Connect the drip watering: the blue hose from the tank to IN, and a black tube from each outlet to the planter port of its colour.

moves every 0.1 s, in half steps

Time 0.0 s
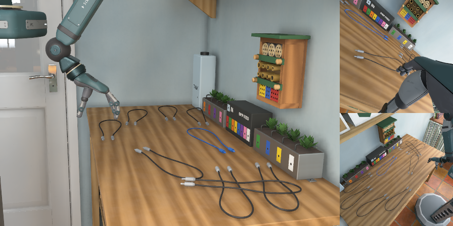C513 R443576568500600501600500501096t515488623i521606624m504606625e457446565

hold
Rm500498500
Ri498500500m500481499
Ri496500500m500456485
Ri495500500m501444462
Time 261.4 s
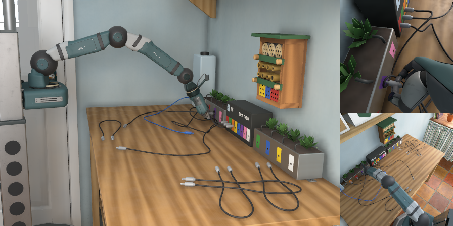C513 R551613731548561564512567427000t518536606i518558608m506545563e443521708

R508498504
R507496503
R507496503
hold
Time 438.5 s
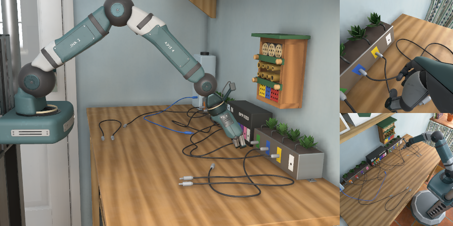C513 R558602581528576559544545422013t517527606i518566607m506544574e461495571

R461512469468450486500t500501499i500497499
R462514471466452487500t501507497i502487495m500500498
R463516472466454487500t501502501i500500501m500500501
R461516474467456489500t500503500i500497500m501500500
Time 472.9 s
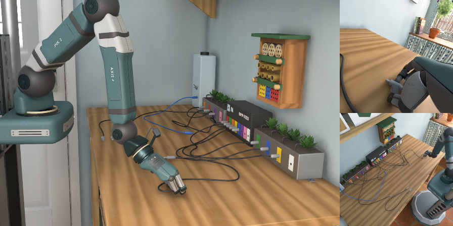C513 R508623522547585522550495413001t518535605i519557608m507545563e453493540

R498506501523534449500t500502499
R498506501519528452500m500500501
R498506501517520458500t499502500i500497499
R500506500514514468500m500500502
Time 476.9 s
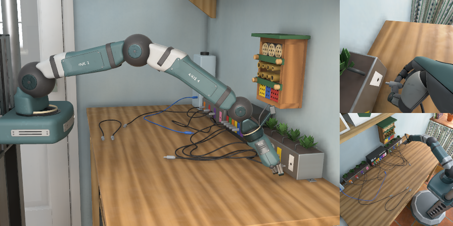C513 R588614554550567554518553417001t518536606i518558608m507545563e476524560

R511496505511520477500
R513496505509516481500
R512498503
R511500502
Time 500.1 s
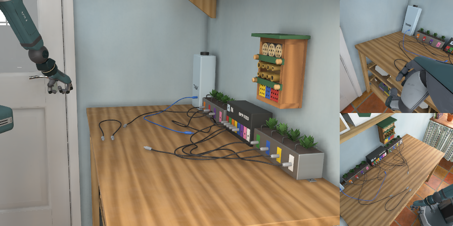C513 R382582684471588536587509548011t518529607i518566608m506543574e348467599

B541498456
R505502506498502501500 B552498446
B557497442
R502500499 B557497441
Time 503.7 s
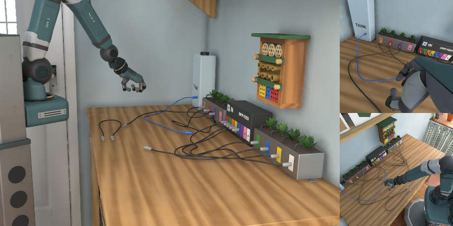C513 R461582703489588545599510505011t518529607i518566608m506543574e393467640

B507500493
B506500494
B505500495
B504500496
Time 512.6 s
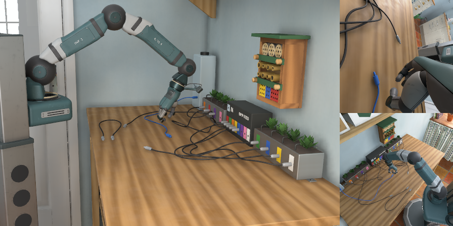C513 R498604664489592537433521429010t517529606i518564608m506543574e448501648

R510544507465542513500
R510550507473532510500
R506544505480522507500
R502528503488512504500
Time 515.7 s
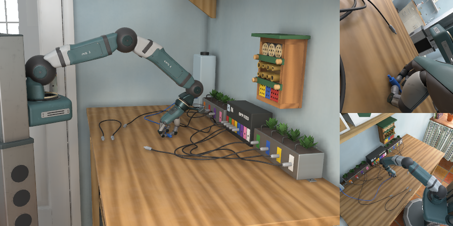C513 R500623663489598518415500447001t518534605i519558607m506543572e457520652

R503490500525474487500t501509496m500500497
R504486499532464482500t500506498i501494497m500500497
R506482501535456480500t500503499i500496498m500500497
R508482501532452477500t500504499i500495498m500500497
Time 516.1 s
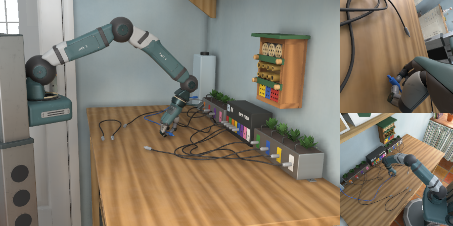C513 R501620664494593537432523430001t518535606i519558607m506543568e453510649

R512484503531450475500t501503499i501496499m500500497
R515486504529448475500t501504498i501496498m500500497
R515488507525446473500
R515490507522446472500t500504498m500501498
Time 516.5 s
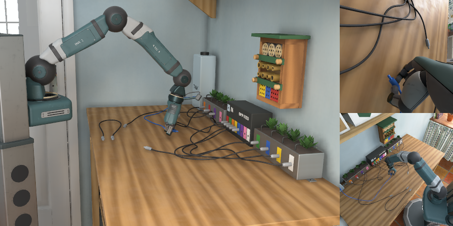C513 R503617665493585552463546420001t518534606i519557608m507543565e448500646

R516492506519446472500
R516494506515444470500
R516498506511444470500t500505498i500495498m500501499
R516500506508444470500t501506497i501494497
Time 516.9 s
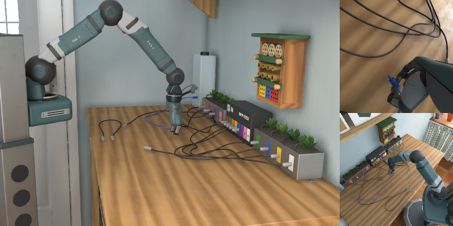C513 R507616667487580559513560421002t518534606i519557607m506544563e444495644

R516502506505444469500t501505498i501495498
R516504506501444467500t501504498
R516506506498444467500t500505498i501495497
R516508506495444466500t500507497i501494496
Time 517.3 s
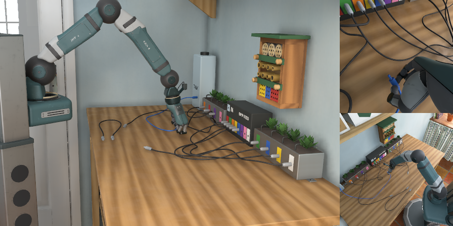C513 R510617668482583553556553436002t518534606i519557607m506545563e443493644

R515510507491446467500t500508497i501493496
R513510508490446465500t500509496i501492495
R512512506487446465500i502491495
R511514505484448464500
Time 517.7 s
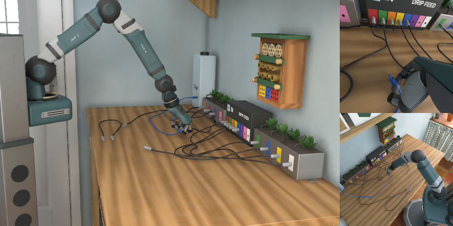C513 R513619669485590540587532462001t518535606i519557607m506545563e443493644

R508516504483452466500t501509496
R505516504481456467500t501508497i501492496
R501514502482462471500t500504498i500495497
R498512501485472479500t500503499i500496498
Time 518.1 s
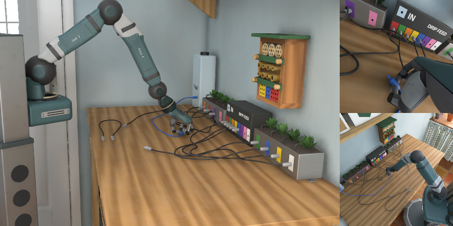C513 R515622669496597524599506490001t518535606i519557607m506545563e444495645

R498508501491482487500
R498506501495492494500t500504498
Rt500505498i501495498
Rt499507497i501494497
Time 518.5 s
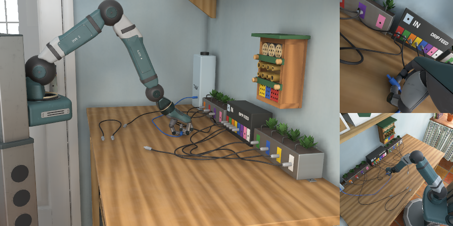C513 R515623669501598520600499498002t519534606i519557607m506545563e444495645

Ri501493496
R498504501507508500500
R498504501516518498500t499505498i501495497
R498506501527530493500t500504499i501496498
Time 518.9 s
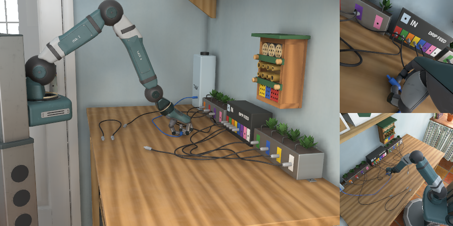C513 R515623669502597523600499495002t518534606i519557607m506545563e444496645

R497506500537538490500t500503499i501497499
R497506500544542486500
R499506498549540482500t499502500i500497499
R499506498551536478500m500500501
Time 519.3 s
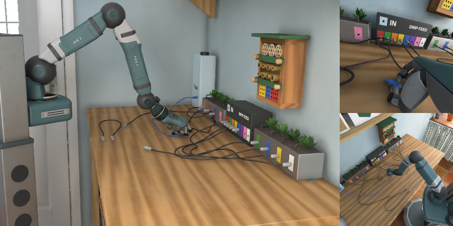C513 R515623670522585548594495465002t518535605i519557607m506545563e447499645

R500506500549532475500t499501500
R498508501544524479500
R498506501536518482500m500499501
R500506500523510488500i501497499m500499502
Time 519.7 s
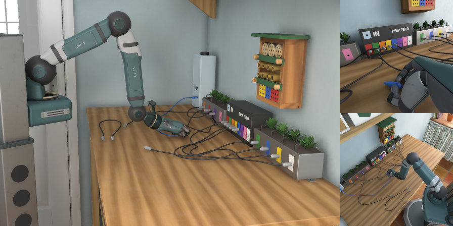C513 R516622670544563564585494448002t518534606i518557607m506545564e452507646

R500504500511506495500t500503499
R500504500504502499500
Ri500497499
Rm500500501
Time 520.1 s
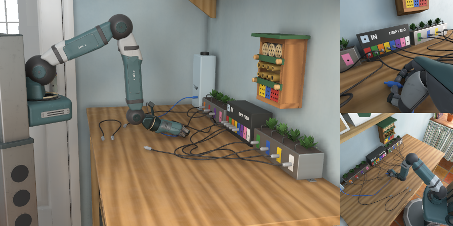C513 R516622670547559566584494446002t518534606i519558607m506544565e453509646

Rt500509496i501491496m500500502
Rt502518490i504483490
Rt503526483i506477482m500501500
Rt503526482i506476481m500501499
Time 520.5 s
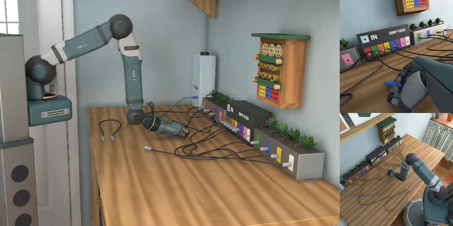C513 R516622670547559566584494446000t518535606i518557608m507544566e453509646

Rm500501498
hold
R501492502m500500498
R503470500
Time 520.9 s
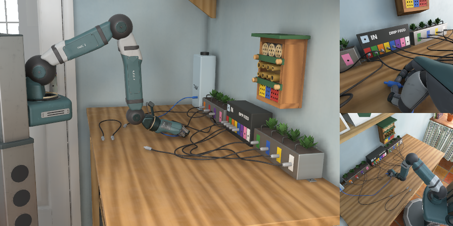C513 R516622670547559566584494446001t518536606i518557608m507545564e453508646

R511444505505502504500t503525483i506476482
R519424509509504509500t503521486i505479485m500501498
R527412513513506515500t502518489i504482488m500501498
R532406514516508518500t501514492i503486491
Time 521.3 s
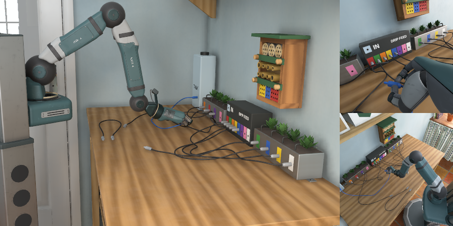C513 R520607672545558568582502443001t518536606i518557608m507546562e444495645

R539416516519512523500t501513493i503487492
R543434518524516530500m500500501
R547454521524520534500t502516491i503484490
R546472519526524536500t502518489i504482488
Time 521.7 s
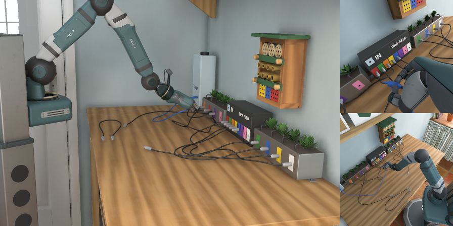C513 R527594675543555572574524438001t518535606i518557608m507546561e435486643

R543486518524526537500t503521487i505480486m500499501
R541496520523528535500t504523484i505478483
R542500517520528535500t504525482i506476481
R542504517517528534500t504526481i506475480
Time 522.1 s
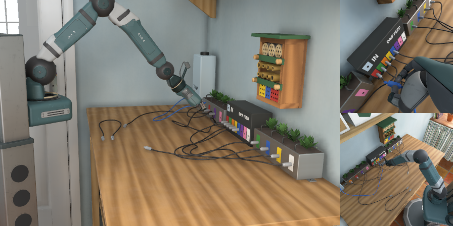C513 R537591680542554573549554432000t518536606i518557608m507545563e437488645

R544506517516528533500
R547508518514528529500
R550512518509524523500
R552518517506516515500
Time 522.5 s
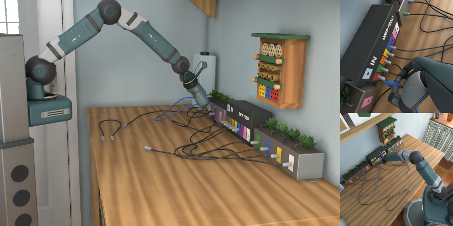C513 R547593684545556570522569431000t518536606i518557609m507545563e444496648

R549522514503508508500
R544522510
R532516507
Rt503523484i505478483m500501499
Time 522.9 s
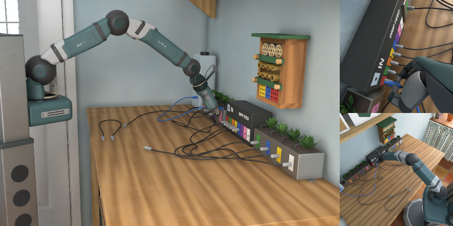C513 R556597686545557569517570431000t518536606i518557609m507545563e450505650

Rt503520487i505481486m500501498
Rt502516490i503484489
Rt502513493i503487492
R503498500501504502500
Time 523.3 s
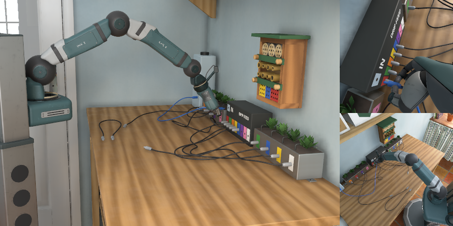C513 R556597686545557569517570431001t518536606i519557609m507546561e450506650

R508496504505510504500m500500501
R512496506508514504500
R513498505
R512498503
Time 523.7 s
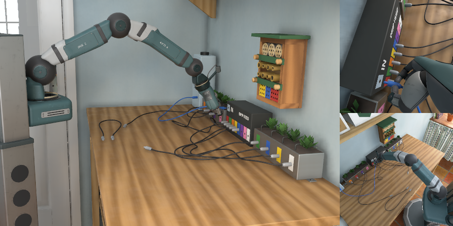C513 R558597687549555567511573433001t518535607i518557609m507546562e451507650

R508498501
hold
R503500500
hold
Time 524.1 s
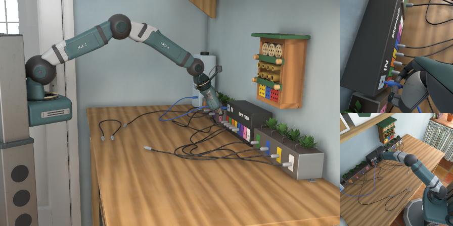C513 R560596687549555567511573433001t518535607i518557609m507546562e452508651

R500500500
hold
hold
R501500502
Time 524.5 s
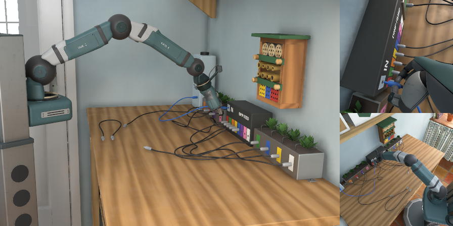C513 R560596687549555567511573433001t518535607i518557609m507546562e452508651

R504500502
R507500503
R508500501
R508498501
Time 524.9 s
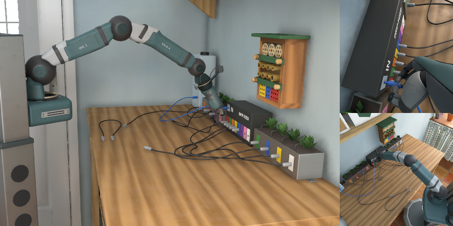C513 R561597688549555567511573433001t518535606i518557609m507546562e452510651

hold
R504498502t502516491i503485490m500499501
Rt503518489i504482488
Rt503521487i504480486
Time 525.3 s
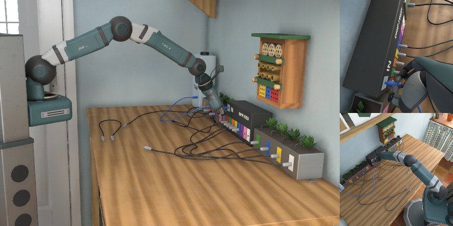C513 R561596688549555567511573433001t517535606i519557609m507545563e453510651

Rt504523484i505478483
R504498502t504525482i505476481
R511496505t505526481i506475480
R516494508
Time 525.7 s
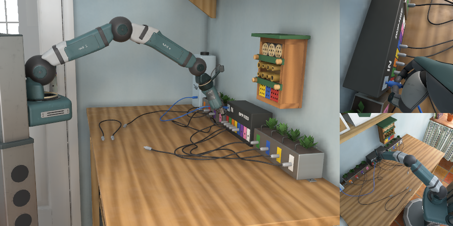C513 R562596688549555567510573433000t517536606i518557609m507545563e453511651

R524492512
R528490515
R531490512
R527490510
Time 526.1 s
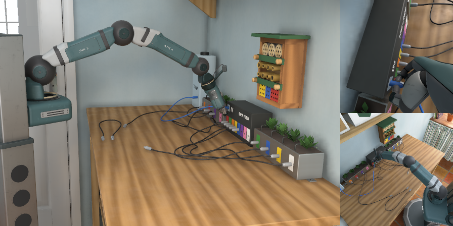C513 R564596689549556567509573432000t516537605i518559609m507545563e454514652

R521490509
Rt506524483
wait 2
R512494506
R505496504
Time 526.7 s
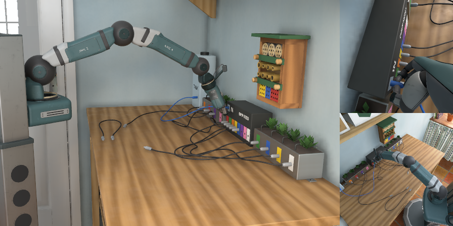C513 R565596689549555567509573433000t515538605i518559609m507545563e455515652

R498498501
R494500499
R494498499
hold
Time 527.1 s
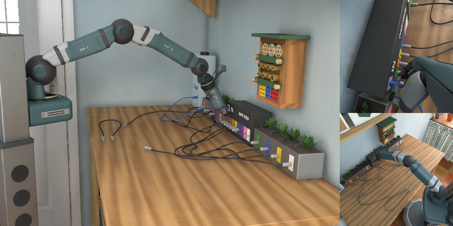C513 R564596689549555568511573433000t516537606i518558609m507545563e454513651

hold
Rt504519487i505479485
Rt501507496i502492496
Rt500499500i500501500
Rt500497500i500503500
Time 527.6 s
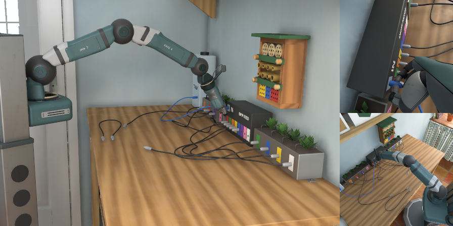C513 R564596689549555568511573433000t517537605i519559610m507545563e454513651

Rt500494500i499505499
Rt499482500i498515498m500499505
Rt498480503i497523498m500499506
Rt499485503i498517500m500500506
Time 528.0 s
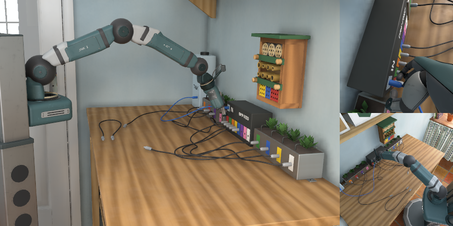C513 R564596689549555568511573433015t516526606i517569609m507544565e454512651

Rt500492502i499507501m500500506
Ri500499501m500500506
hold
hold
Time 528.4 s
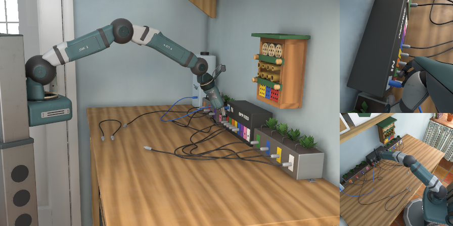C513 R564596689549555568511573433033t516514608i516580609m507544573e454512651

Ri500499500m499500502
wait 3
R498500497
R489490488
R478480476500502500500m501500501
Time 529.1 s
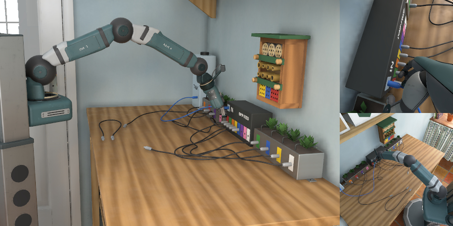C513 R563595688549555567510573432032t516514608i516579609m506543575e453511651

R463474475
R448478479
R441480483m500500499
R441482486
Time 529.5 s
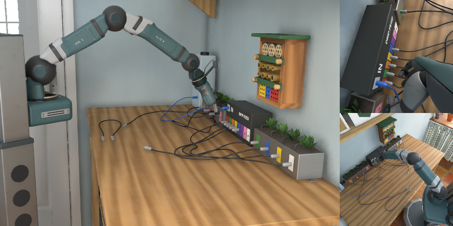C513 R555591684550555567510573432032t516514608i516579609m507543575e446499648

R447484489
R460488492
R478492496
hold
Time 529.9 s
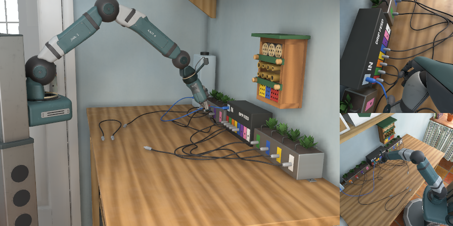C513 R545588681550555567510573433032t516514608i516579609m506543574e441492647

hold
hold
R486498505500504510500t499497504i499505507
R471498511501510522500t500493512i500513516
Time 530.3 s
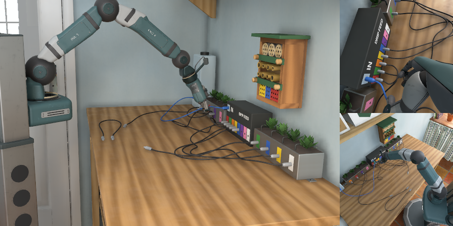C513 R544588681550555567509573432032t516514608i516579609m506543574e440492647

R457496519501514532500t499488515i500512515
R449498522498518538500
R443498524495520541500t500494505
R440502526492520543500
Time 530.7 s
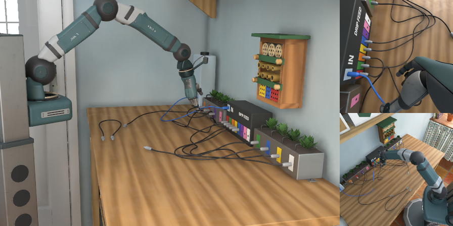C513 R533588685541568560481571432051t515502624i515593625m506543574e439491650

R438504527489520543500
R438506527486520542500t500499500
R435508527483520542500
R434510528479520540500
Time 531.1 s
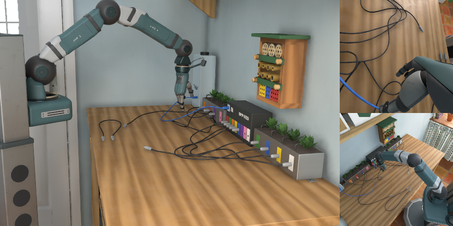C513 R519589690527584548452554431052t515501624i515592626m506543574e441495655

R425514529476518539500
R416516531474514536500
R408520534475508527500
R401522534481500521500
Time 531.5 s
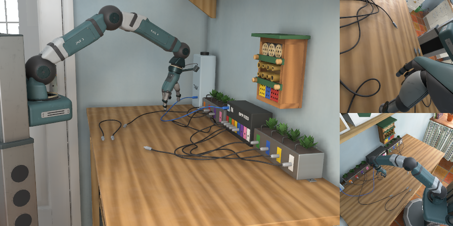C513 R502593696509595530434529430052t515501624i515592626m506543574e441500663

R397520532488492511500
R398520529495486506500
R397520527498482504500
R397520527500480503500
